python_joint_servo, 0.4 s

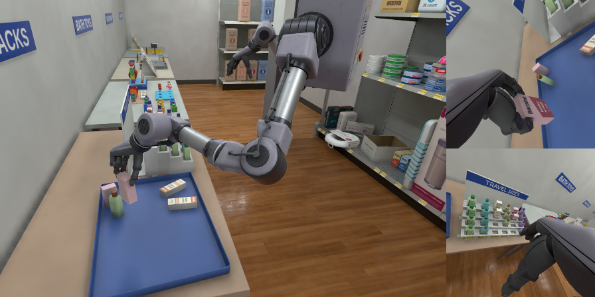R joints 24 37 132 -142 110 -155, 433 -248 468, 0 0 -100, 100 0 0, 96, tips 15 -12 123, 26 105 124, 5 106 125, -16 106 122, -40 102 103. L joints -8 42 108 26 -57 -4, 465 489 265, 8 31 -95, -97 24 0, 48, tips 15 -12 124, 23 -75 125, 5 -75 126, -12 -42 56, -28 -39 52. Torso joints 756. Base. Camera -146 1003 742, 42 -79 -44, -88 -48 3
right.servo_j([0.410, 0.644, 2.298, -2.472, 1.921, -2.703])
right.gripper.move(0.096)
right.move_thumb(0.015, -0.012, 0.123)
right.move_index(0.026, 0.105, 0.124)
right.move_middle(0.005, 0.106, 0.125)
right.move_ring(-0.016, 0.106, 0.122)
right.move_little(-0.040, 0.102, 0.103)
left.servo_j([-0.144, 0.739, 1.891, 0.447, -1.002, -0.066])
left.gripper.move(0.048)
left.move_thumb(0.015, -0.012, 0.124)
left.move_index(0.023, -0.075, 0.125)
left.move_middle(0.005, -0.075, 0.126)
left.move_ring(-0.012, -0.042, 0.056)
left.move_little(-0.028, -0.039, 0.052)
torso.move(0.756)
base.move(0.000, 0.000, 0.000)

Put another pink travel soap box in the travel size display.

right.servo_j([0.410, 0.644, 2.298, -2.470, 1.920, -2.703])
left.servo_j([0.084, 0.513, 2.025, 0.325, -1.378, -0.144])
left.gripper.move(0.033)
left.move_thumb(0.016, -0.025, 0.123)
left.move_index(0.022, -0.068, 0.124)
left.move_middle(0.005, -0.068, 0.124)
left.move_little(-0.027, -0.039, 0.051)
